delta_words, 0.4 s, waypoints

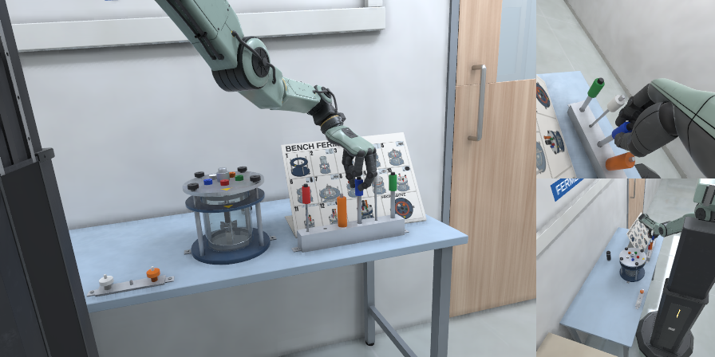R 231 270 933, 0 100 0, 66 0 -75, 11, tips 20 40 149, 32 69 150, 8 71 150, -13 50 69. Base. Camera 439, -2 24 97, 100 8 0

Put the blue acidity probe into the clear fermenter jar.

R left 1 up 51 away 1 ccw 1 close 11t502521493i498489496m500491496r500501499
